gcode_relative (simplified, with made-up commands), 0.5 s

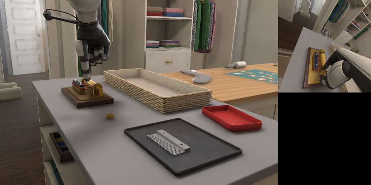R 649 -68 114, 0 0 -100, 95 31 0, 7, tips 22 46 176, 23 86 177, 9 64 89, -14 61 79, -31 59 72. Camera -135 -503 287, 92 28 -26, 29 -96 2

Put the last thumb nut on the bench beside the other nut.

G91 G1 X-26.2 Y-34.2 Z0.6 A0.0 B-0.1 C-20.2 S0.0
